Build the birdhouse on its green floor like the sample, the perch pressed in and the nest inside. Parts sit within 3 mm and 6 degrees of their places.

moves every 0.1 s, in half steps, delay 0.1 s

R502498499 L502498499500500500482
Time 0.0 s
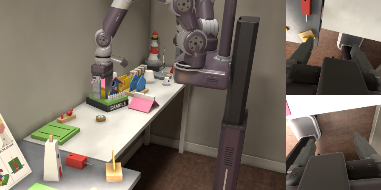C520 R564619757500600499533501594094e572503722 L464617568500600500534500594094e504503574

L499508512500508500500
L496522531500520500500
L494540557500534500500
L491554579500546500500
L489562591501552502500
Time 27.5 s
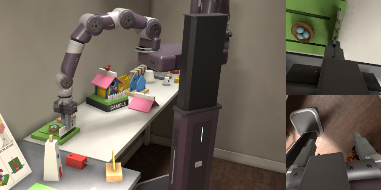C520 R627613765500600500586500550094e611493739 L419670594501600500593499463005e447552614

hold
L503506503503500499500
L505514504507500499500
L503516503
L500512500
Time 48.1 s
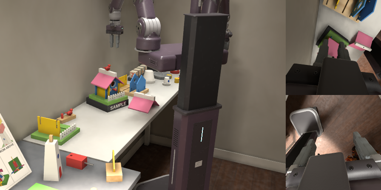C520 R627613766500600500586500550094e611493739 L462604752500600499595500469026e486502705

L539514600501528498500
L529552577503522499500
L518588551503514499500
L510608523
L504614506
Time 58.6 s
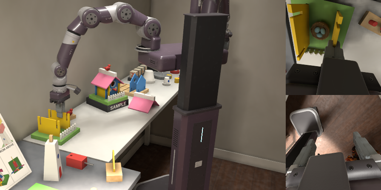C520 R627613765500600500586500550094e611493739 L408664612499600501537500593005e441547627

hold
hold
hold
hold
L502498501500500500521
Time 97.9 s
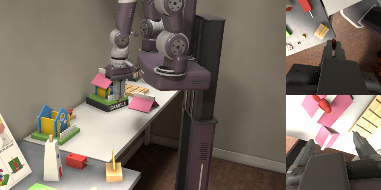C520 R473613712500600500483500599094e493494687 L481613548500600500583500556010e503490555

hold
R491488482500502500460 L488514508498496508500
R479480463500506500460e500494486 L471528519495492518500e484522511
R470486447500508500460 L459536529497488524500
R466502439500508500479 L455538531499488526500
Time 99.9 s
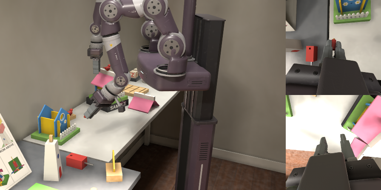C520 R445623664501600501507499600034e470500663 L445646575434575508546532583010e474531571

R443530396498514502500 L438560558537494529500
R443530396498514502500 L438562558539496521500
R443530398496514502500 L438562558542498513500
R443530398496514500500 L446554552538500509500
R443530398498514500500 L461540539530502505500
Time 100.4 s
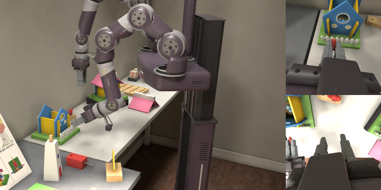C520 R431631640500600501518499598034e459510646 L429661589421556524537513592010e469560576

R443530398498514502500 L477524523520502503500
R443530398498514502500 Le561516484
R443530400498514502500
R443530400498514502500 L504496498
R451526412498512502500
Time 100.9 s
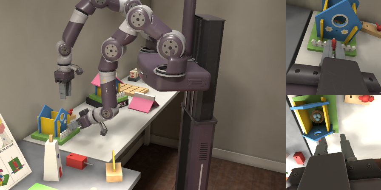C520 R416639615501600501531499595034e452525630 L423667594419550532537500593010e475569574

R460522433498508502500
R475512459498506502500
R490504484
R498498496
hold
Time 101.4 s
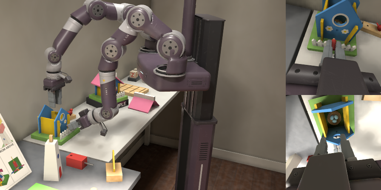C520 R408644600501600501538499593034e450536622 L423667594420550532537500593010e476569574

hold
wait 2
R500498502
R500498504
hold
hold
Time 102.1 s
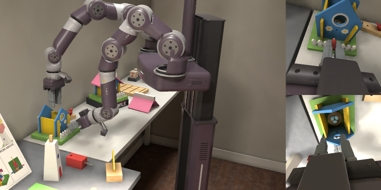C520 R407644600500600500538500593034e449536622 L423667594420550532537500593010e475569574

hold
R510522506500498500500
R516550512 L500498502
R514578512500498500500 L492496508
R508590504 L486496514
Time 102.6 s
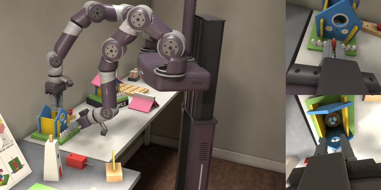C520 R409651601500600500537500593034e449539622 L423667594420550532537500593010e475569574

R508582500 L482496515500498500500
R508562498498500502518 L484496515
R506532500 L490494510
L498496504
hold
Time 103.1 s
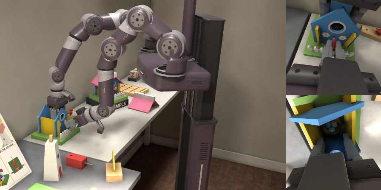C520 R409666601500600500537500593048e446553621 L419666597419550532537500593010e475569577

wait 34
R504504500
hold
hold
hold
hold
hold
hold
hold
hold
hold
hold
hold
hold
hold
L498498500
L494498502
L494498504
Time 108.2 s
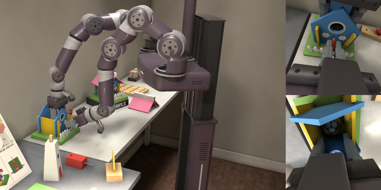C520 R409666601500600500537500593048e446553621 L419666597419550532537500593010e475569577

L494500504
L494500504
L494498504
R508504500 L492498504
R512504498 L488498506
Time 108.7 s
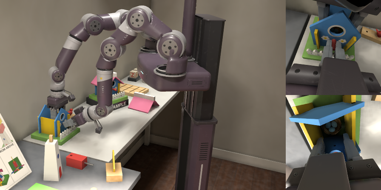C520 R409666601500600500537500593048e446553621 L417666598419550532537500593010e474569578

hold
hold
R514504498 L486498506
R514504496
L484496508
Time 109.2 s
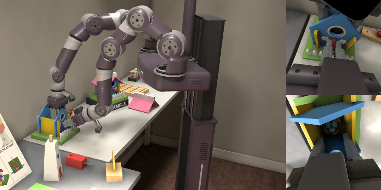C520 R410666601499600500537501593048e446553621 L417667598420551531536500593010e474569578

hold
R514504498
L486498506
L488498506
R510504500 L492498504
R506504500 L496498502
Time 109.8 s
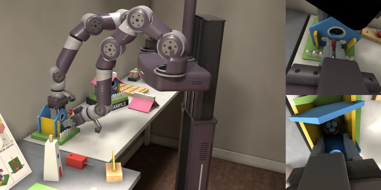C520 R410666601499600499537501593048e447553621 L416666599420551532537500593010e474569578

R504504502 L500498500
L504498500
hold
hold
R504504502502500498486 L504498498500500500512
hold
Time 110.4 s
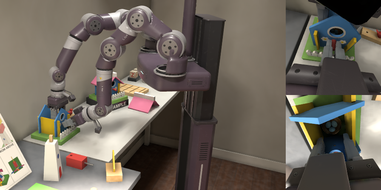C520 R410666601499600499537501593048e446553621 L416666599419550532537500593010e474569578

L502498500
hold
R502494500 L506496500
R498476502 L522490493
R496452504 L538480485
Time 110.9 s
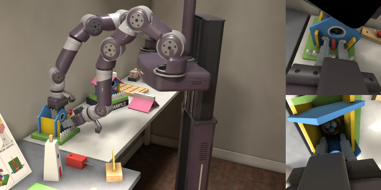C520 R410667601500600500537500593034e446554621 L416666598419550532537500593022e474569578

R496420504 L551460484492498492500
R502400502 L554444486483494477500
R512388502500504500500 L566450488475496457500
R524388505500508500500 L578466486474498439500
R532392515500510500500 L585476485474498429500
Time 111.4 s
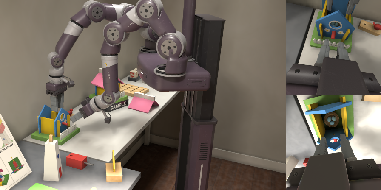C520 R410647602500600500537500593034e450536623 L429657594428565524535504594022e478550579

R539400531500510498500 L583476483476500425500
R546418553500510498500 L583476485478500425500
R550436576500508498503e525454525 L579474484478500429500e488444510
R551458592502506498500e532440553 L564476490482500441500e484464512
R551476602e526450557 L546482493485500456500
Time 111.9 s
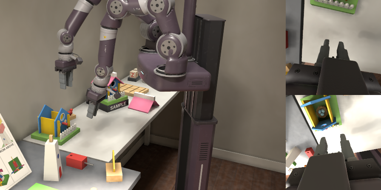C520 R420624612499600500545501589036e460513631 L450651590480598507536501593022e480527581

R551486606e520460559 L526490497493500476500e494496506
R551490608502502498500 L512496496
R551490606
R551492606502502500500
R551492606502502500500
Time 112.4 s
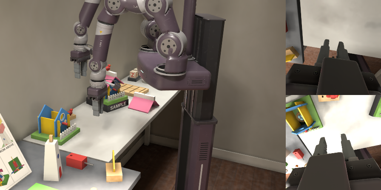C520 R431620636500600499547501588037e467502647 L456648589500600500537500593022e478525582

R551490608
R549490608502502498500
R549492606
R551492606502502498500
R553492606
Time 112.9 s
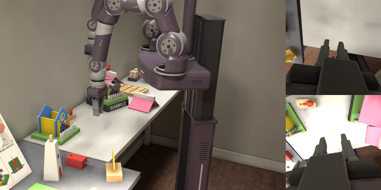C520 R443618663500600499548501588037e474497663 L456648589500600500537500593022e478525582

R557494604502504500500
R563502598
R575516584504502498500
R588530569504500498503
R597544543
